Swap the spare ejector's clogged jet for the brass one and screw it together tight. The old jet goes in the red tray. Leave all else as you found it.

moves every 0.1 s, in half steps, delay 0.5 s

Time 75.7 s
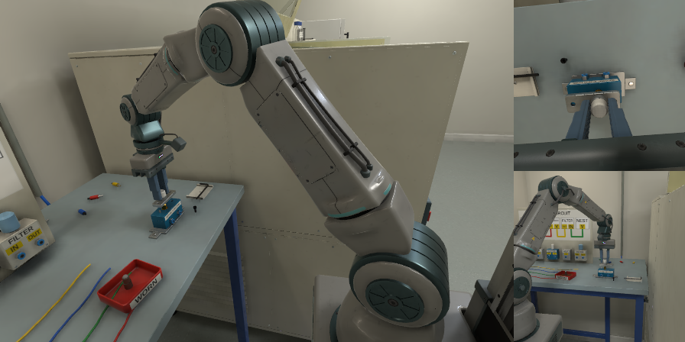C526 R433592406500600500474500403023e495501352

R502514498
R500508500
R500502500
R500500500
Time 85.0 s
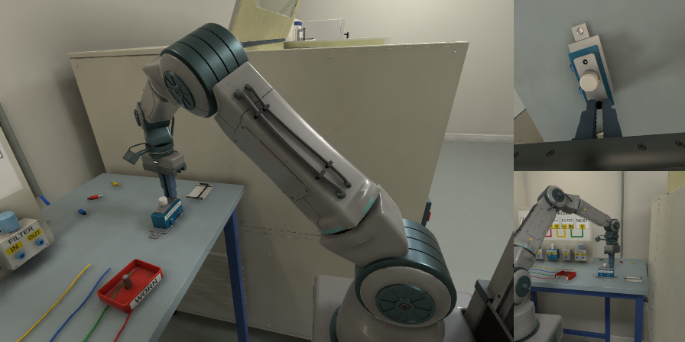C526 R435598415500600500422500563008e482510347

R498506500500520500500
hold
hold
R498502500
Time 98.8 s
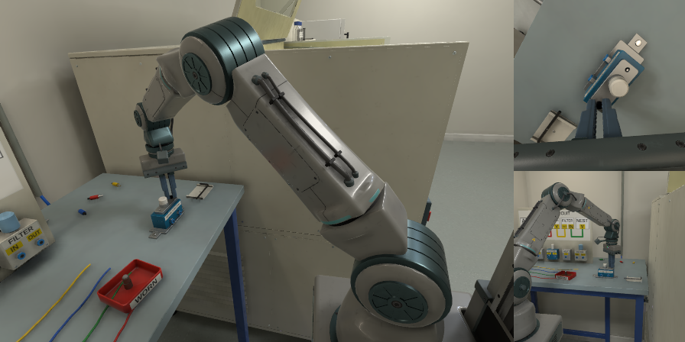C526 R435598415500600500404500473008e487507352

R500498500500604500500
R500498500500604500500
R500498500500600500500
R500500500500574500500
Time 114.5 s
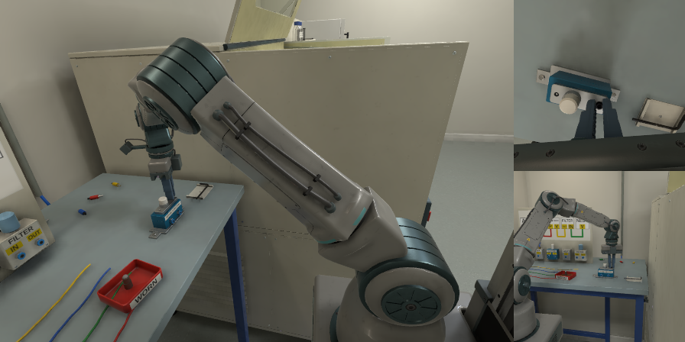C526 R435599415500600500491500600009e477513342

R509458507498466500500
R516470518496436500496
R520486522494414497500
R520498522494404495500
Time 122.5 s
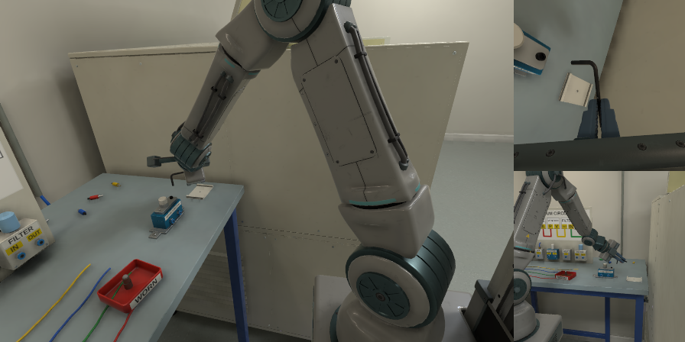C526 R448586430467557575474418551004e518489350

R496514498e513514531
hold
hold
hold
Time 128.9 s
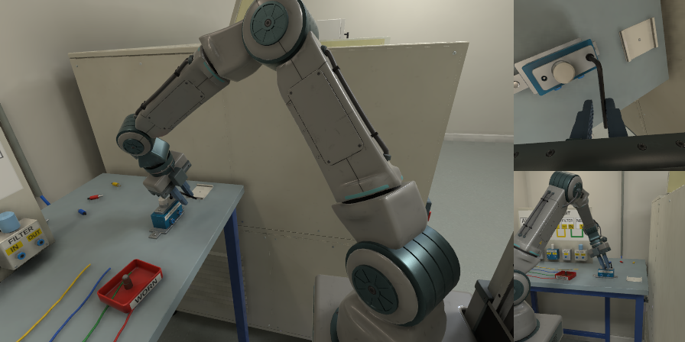C526 R449596406524591533553459574017e509500366

R470508481500536502500
R468508483500536502500
R467508487500536504500
R467508489500534504500
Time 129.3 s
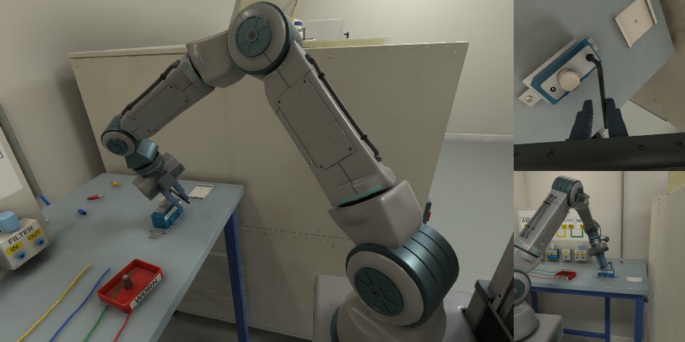C526 R446596403532591526570459558017e503504366

R473508491502520504500
hold
hold
R496504500502494496500
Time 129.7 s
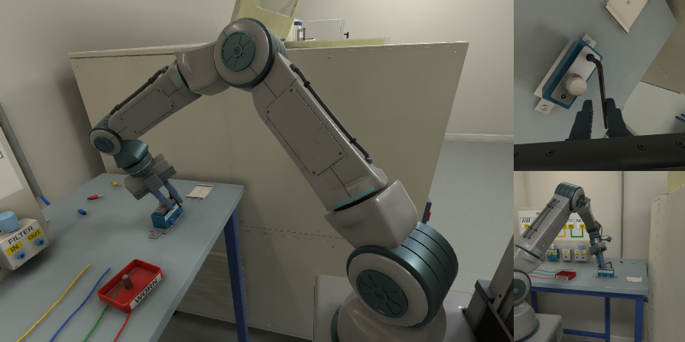C526 R442596401538591516583459537018e497508367

R510500503505488488500
R512498505513486473500
R512494505518488458500
R508494505523492450500
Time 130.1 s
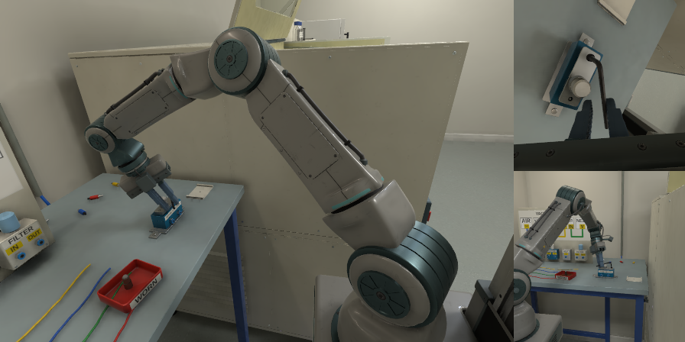C526 R441596400539591513586459529018e495510368

R504492504523498450500
R499492506525500450500
R497492506523500452500e431568469
R498496502515500469500e456544474
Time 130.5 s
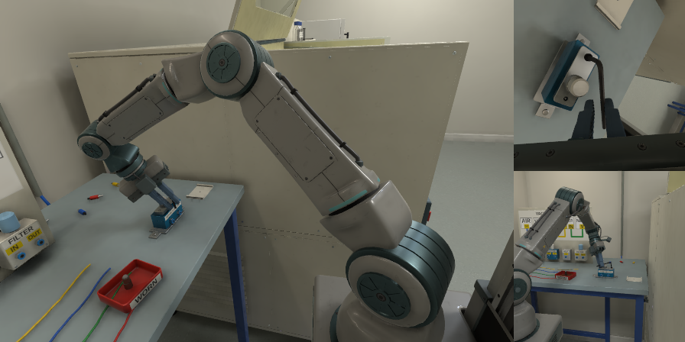C526 R443596401553581524574442533014e489513365

R498498500
hold
R498500500
hold
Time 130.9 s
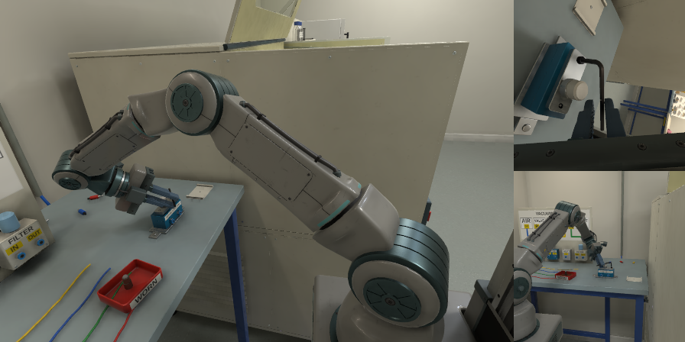C526 R443594402578552535547415522014e475526360

R498500498502500500500
R498496500508500503500e498490484
R496492500513498507500e497482472
R498492498512498505500e498486478
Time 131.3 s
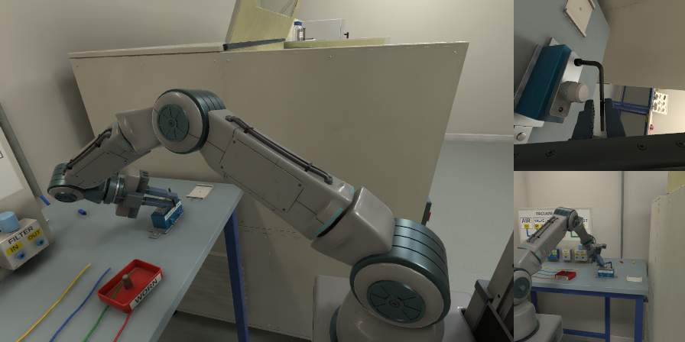C526 R443594402580547537543412520014e473529359

R500496500
hold
R500500500500500500487
hold
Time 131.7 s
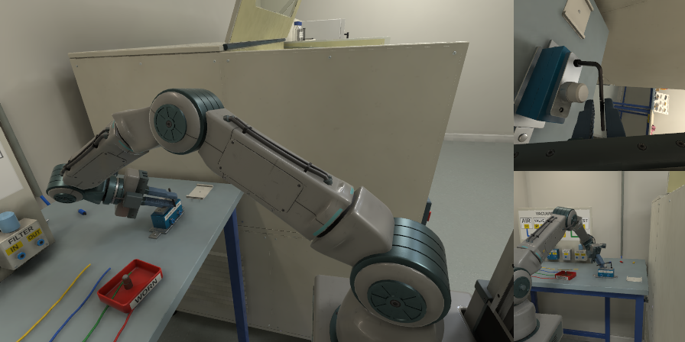C526 R442593402579547540545412515013e472527356

hold
R500500500
R500500500498500500500
R500496504492500497500
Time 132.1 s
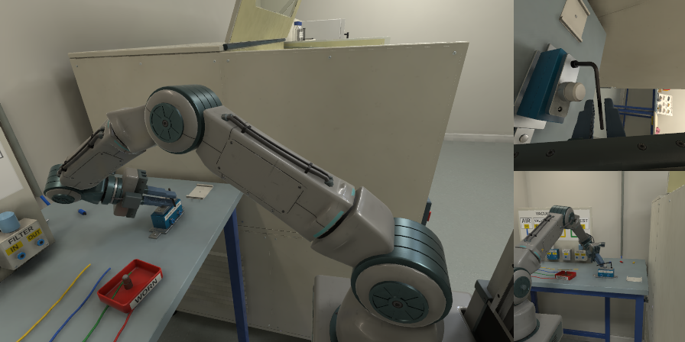C526 R442593402578547541546412513012e472526355

R501492506486498495500
R504492504488496495500
R504492502496494498500
R502488502
R500484500
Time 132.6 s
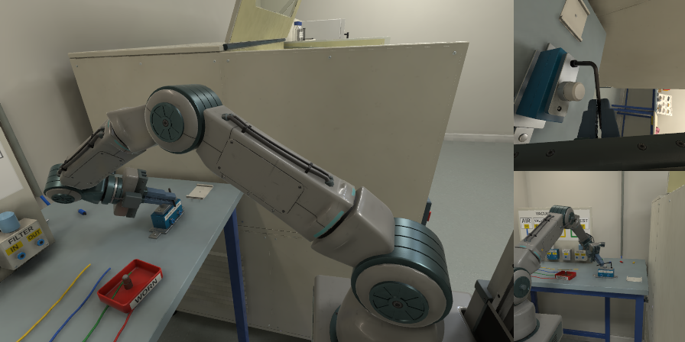C526 R442592402579547540545412516004e472526355

hold
hold
hold
R502482504498500502507
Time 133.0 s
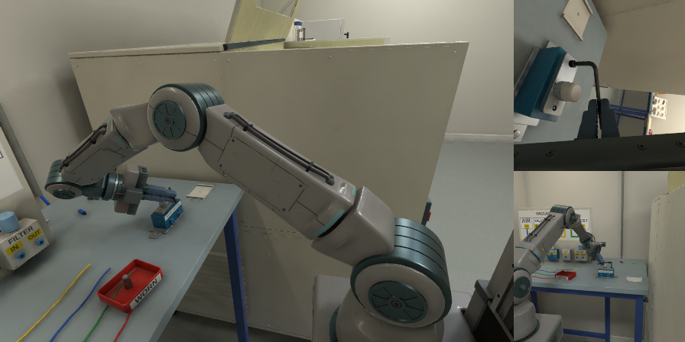C526 R443590403578547540542412521004e473525355

R505466511497504508500
R512474525489514527500
R516496542481524544500
R517506548478528554500
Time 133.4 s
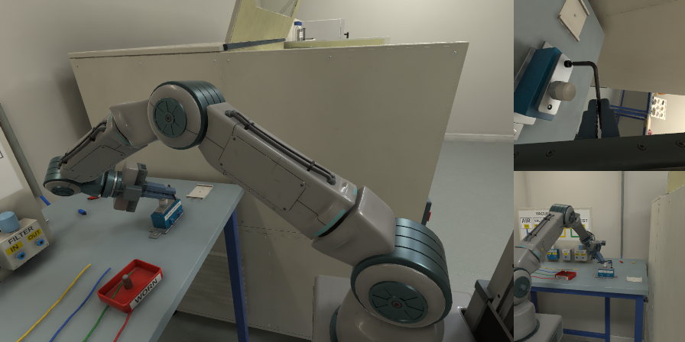C526 R443589403579547540542412521004e473525355

R514508544482530557500
R510504537486530559500
R506504539488528559500
R506504541492528560500
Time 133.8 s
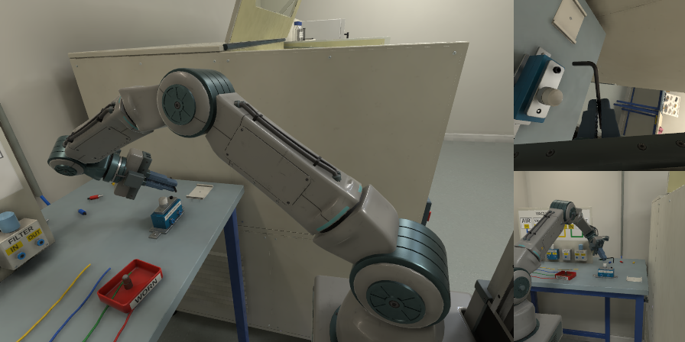C526 R445585408572564528560423523005e480519360

R506506545494530560500
R507512551498530560500
R508524557502528560500
R510548559506528559500
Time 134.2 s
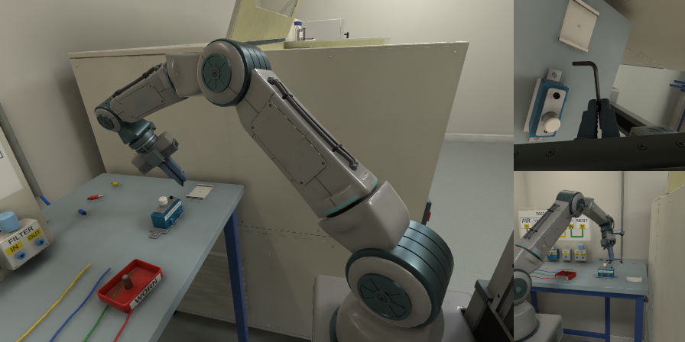C526 R447586417541591507590458513005e496510369

R510568557508528557500
R509576549509522547500
R508574537509516535500
R502560518504510519500
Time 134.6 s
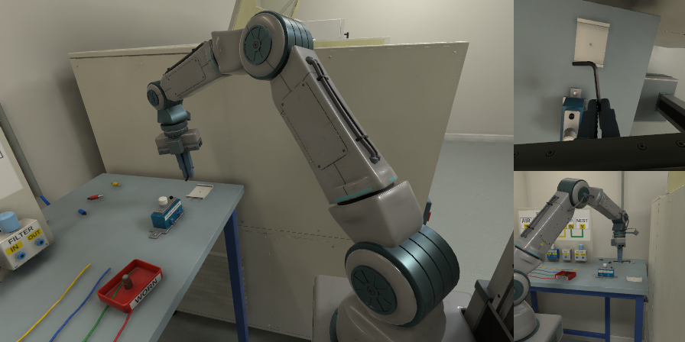C526 R448589428498600501600502492005e513503373

R499544506
R498530500
R500520498
R502510498
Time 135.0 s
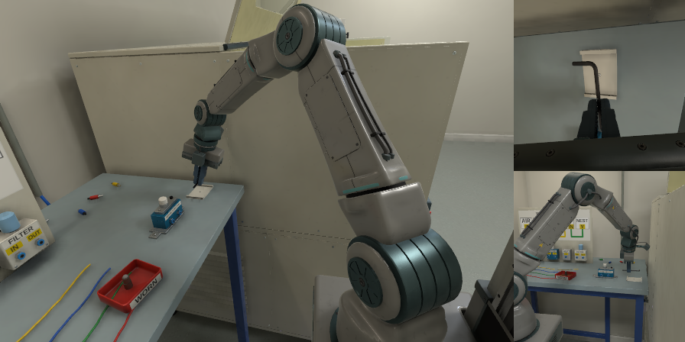C526 R450604439465593510590537477005e525503380

R500504498500498500507
hold
R500502500500500500500
hold
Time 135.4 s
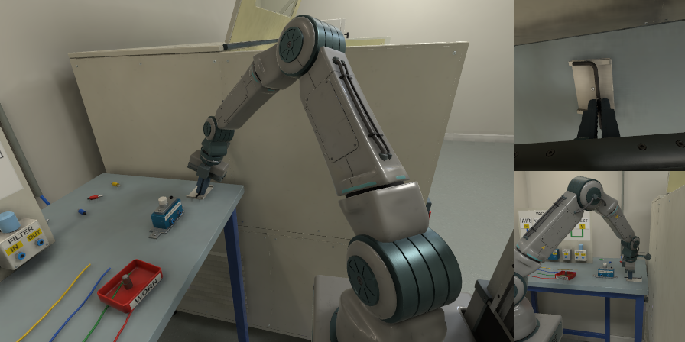C526 R450611440463592511589539475005e524506383

hold
R500502500500500500510
R500502500500500500506
hold
hold
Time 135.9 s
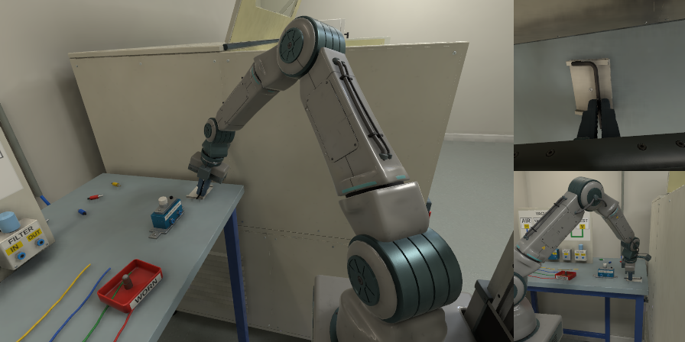C526 R450611440462592511589539476005e525506383

R502496498
R506484499
R506464501500510498500
R506446501497528494500
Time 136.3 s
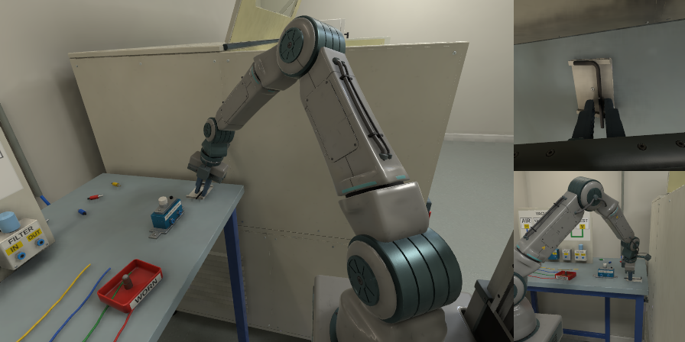C526 R450611440462592511589540476010e525506383

R502438498495544489500
R502438496493554487500
R503442490491558487500
R502448482491560487500
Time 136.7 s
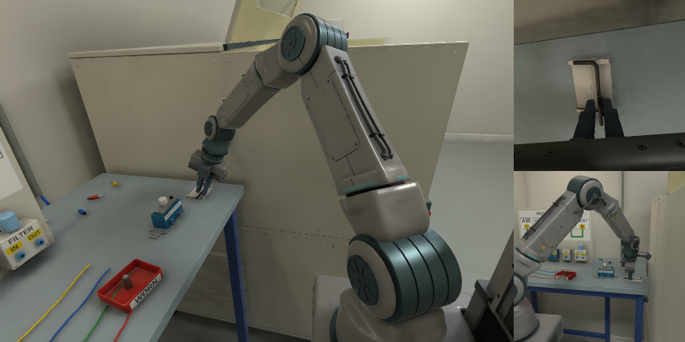C526 R451607440463592512588539473011e525504381

R499454474489562489540
R495460465487562491540
R494464461487560493540
R492464457487560493540
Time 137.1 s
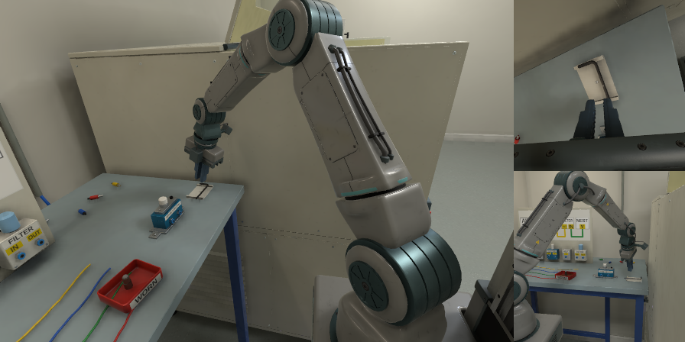C526 R452594439477596518575530440011e518498369

R491464453484560494539
R491462451484562496500
R491462451484558498500
R489460451486552501500
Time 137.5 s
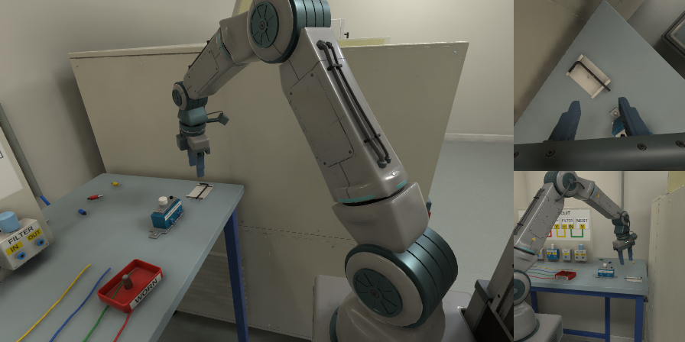C526 R451585432492598516542518411071e511496361

R488466457488544501500
R491474467492530501500
R496484481496516502500
R497492492498506502500
